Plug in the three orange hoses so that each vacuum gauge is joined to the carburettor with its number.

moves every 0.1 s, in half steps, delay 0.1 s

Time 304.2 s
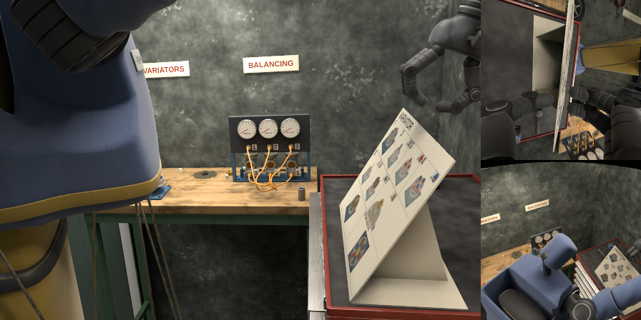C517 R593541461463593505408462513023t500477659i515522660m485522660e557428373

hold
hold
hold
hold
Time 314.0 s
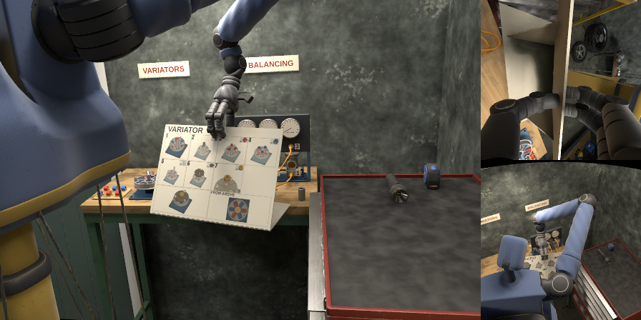C517 R479580579476581446467441427000t500488658i515509660m485508660e543448543

R509502555503500500500
R508502553504500498500
R507500550507500495500
R506498546509500495500
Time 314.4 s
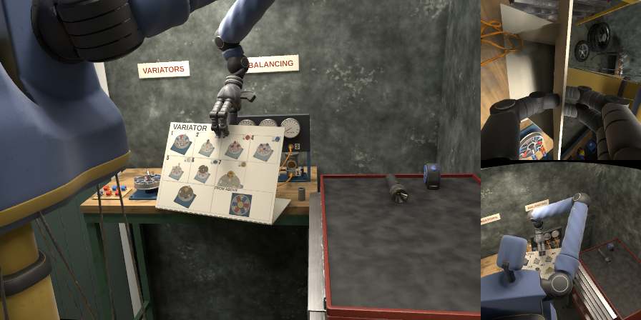C517 R481582592476581447467442426000t500488658i515509660m485508660e537448550

R508496543512500495500
R509494542515500494500
R508494540516500493500
R509496539518500491500
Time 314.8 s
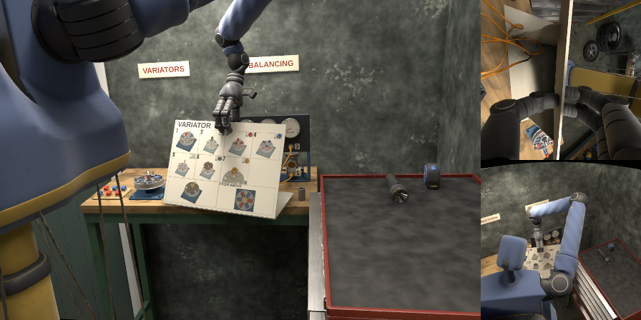C517 R484582603479587455464450421000t500488658i515508660m485508660e535447552

R510496537518500491500e501488493
R509496533520500491500
R507496529520500491500
R508496525518500491500
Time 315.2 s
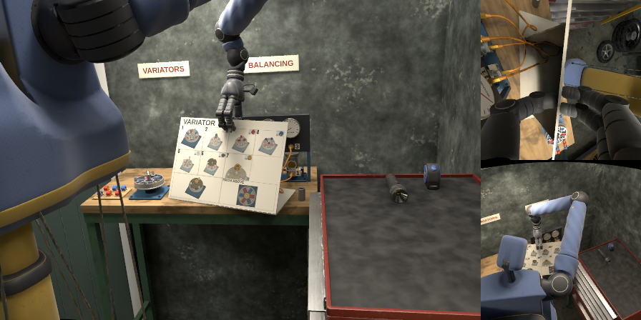C517 R487582611485593467462463415000t500488659i515509660m485508659e535445550

R504496517512500495500
hold
hold
hold
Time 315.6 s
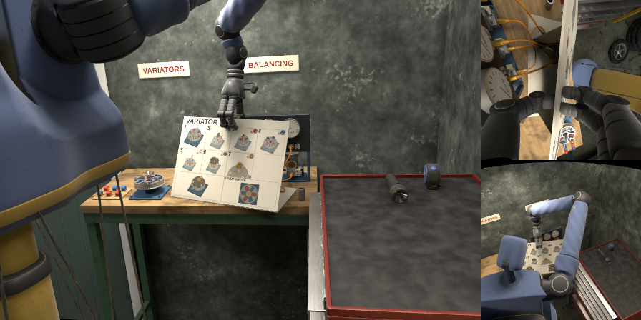C517 R488582615488596474460472413000t500487659i515509660m485508660e536444548

R499500502512498495500e520518485
R501502506522498490500e534526471
R501502506523500491500
R501502506520500491500
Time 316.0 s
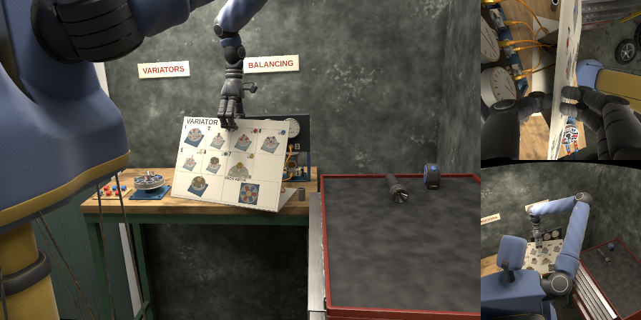C517 R489583616492598481459480411000t500486660i515510660m485508660e540447545

hold
hold
R497500500503500500500t500514491i500490495m500491495
hold
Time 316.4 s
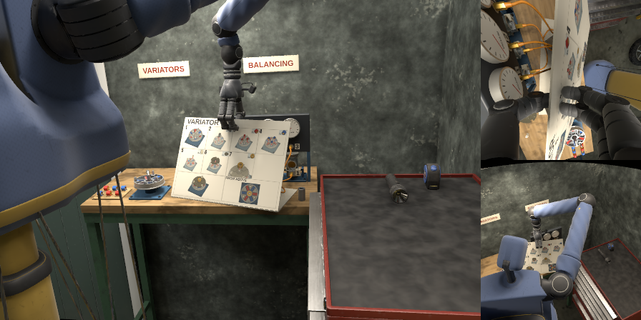C517 R489583618496599489459489410001t500485660i515509660m485509659e542447543

R497500497t500511493i500493496m500493496
Rt500504498i500497499m500497499
Rt500499500i500501500m500501500
Rt500498500i500502500m500502500
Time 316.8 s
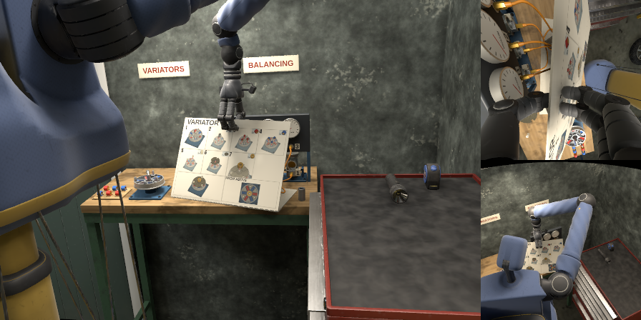C517 R489583618495599490458489410002t500485661i515510660m485509660e542447542

Rt500497499i500504500m500504500
Rt500496499i500505500m500505500
Rt500492498i500510500m500511500
Rt500495499
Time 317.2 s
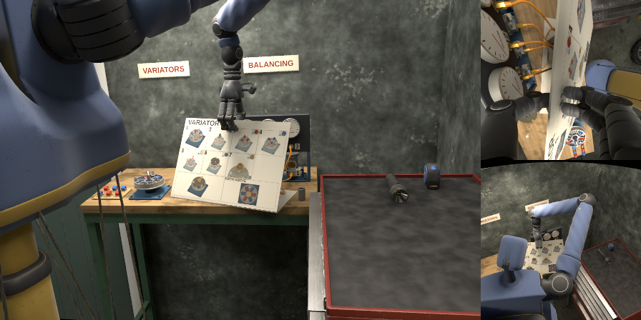C517 R489584618495599491459490410009t500481660i515513660m485512660e542447542

hold
hold
hold
hold
R497494500
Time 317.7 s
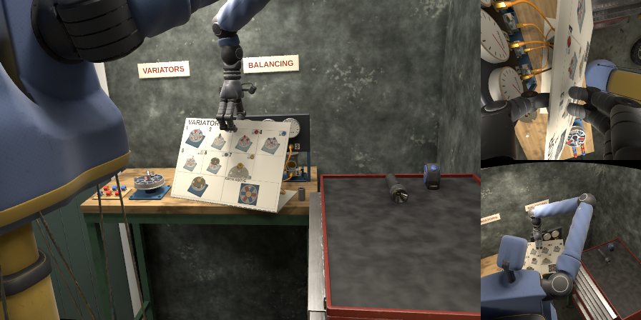C517 R489584618495599491459490410023t500476659i515521660m485521660e543447542

R501478506
R504458511t500501499
R506444515
R506442518
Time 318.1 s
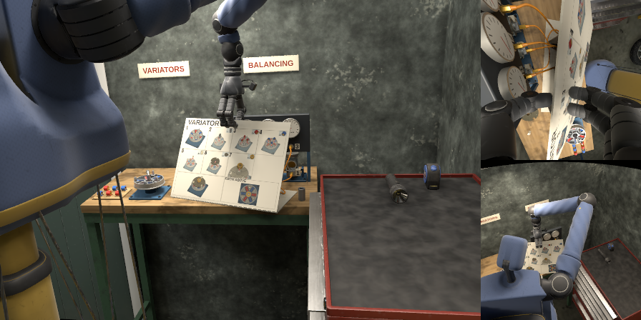C517 R490579619495599491459490410023t500476659i515521660m485521660e542445541

R503450515
R501462511
R499480507
hold
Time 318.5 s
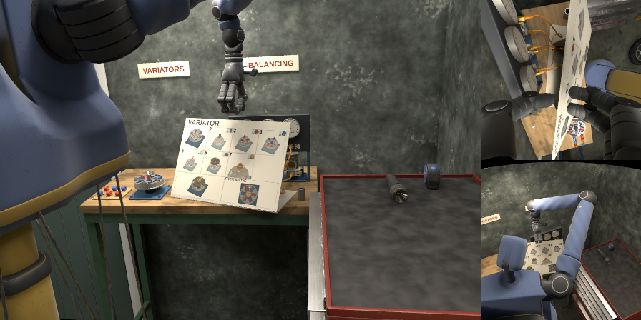C517 R492569622495599491459490410022t500477658i515521660m485521660e541440540

hold
hold
R497496497
hold
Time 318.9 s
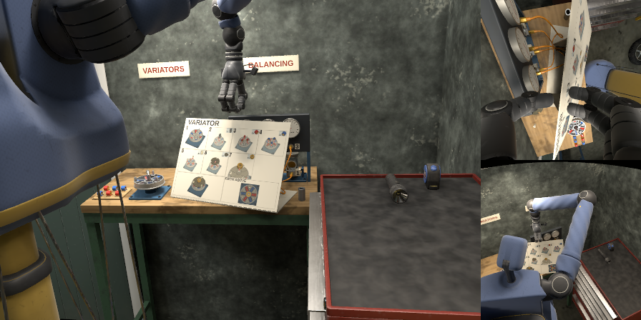C517 R492568623495599491459490410022t500477658i515521660m485521660e541439540

R496496499
hold
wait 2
R494476498509500495500t500491500i500509500m500509500
R495454496520500491500t500496500i500505500m500505500
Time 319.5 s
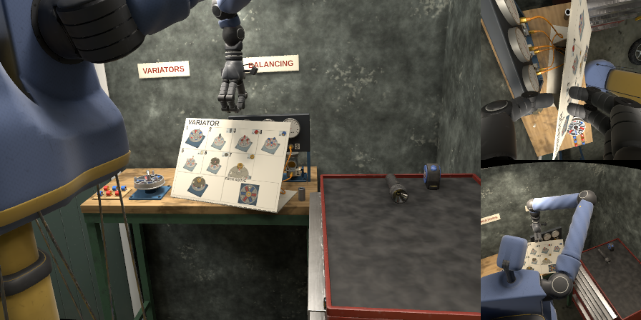C517 R492568623495599491459490410022t500477658i515521660m485521660e540439540

R501438490526500488500t500489501i500511500m500511500e518462444
R510434488527500486500t500489507i500513508m500513508e520462439
R531440482526500488500t500489507e527470427
R553452474520500488500
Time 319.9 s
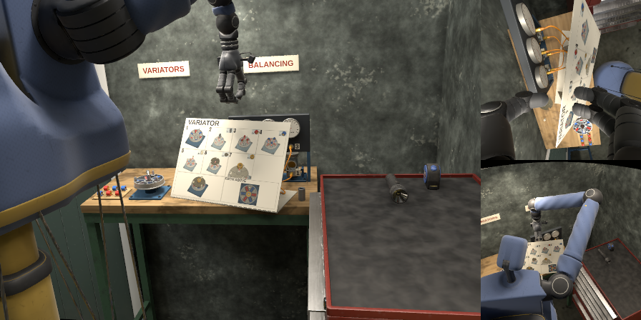C517 R493556622504600509458510410045t500466661i515533662m485533662e544431529

R568462468513500490500
R572466467511500491500
R569466467512500492500
R563470469513500490500e530504421
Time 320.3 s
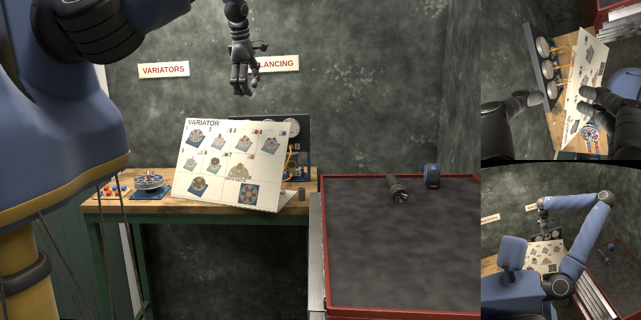C517 R508547616512597522460525412058t500460666i515540668m485540668e552428510

R546476476511500491500e520502441
R527482483508500494500e516508459
R514490493e509506476
Re505506491
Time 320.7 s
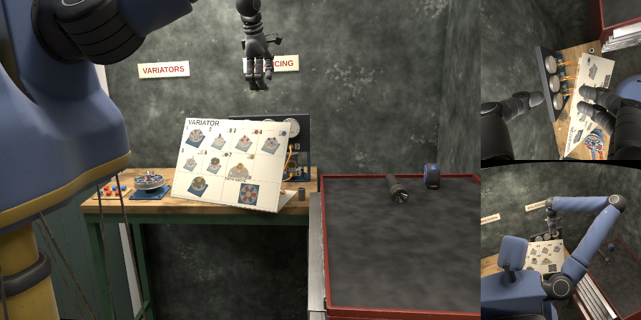C517 R520542610517594530462534414058t500460666i515540668m485540668e556428496

hold
hold
hold
hold
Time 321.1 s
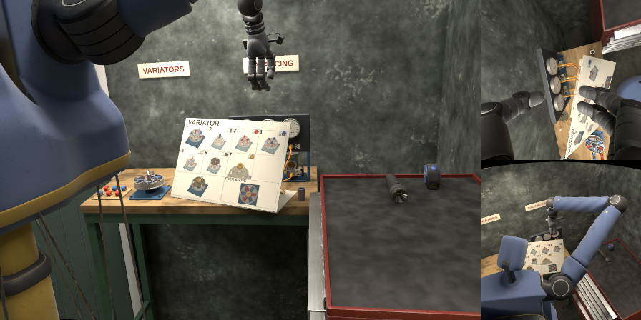C517 R521542610517594530462534414058t500460666i515540668m485540668e557428496

hold
hold
hold
hold
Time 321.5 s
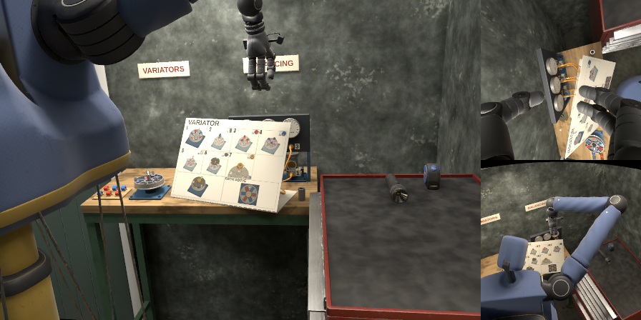C517 R521542610517594530462534414058t500460666i515540668m485540668e557428495

hold
hold
hold
hold
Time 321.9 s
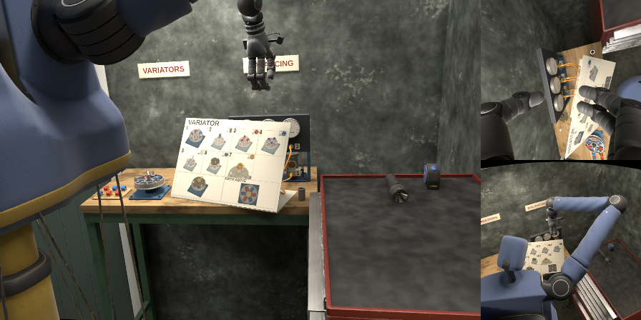C517 R521542610517594530462534414058t500460666i515540668m485540668e557428496

hold
hold
hold
hold
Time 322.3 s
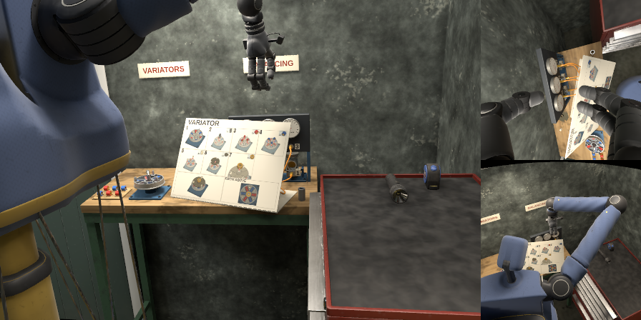C517 R521542610517594530462534414058t500460666i515540668m485540668e557428496

done
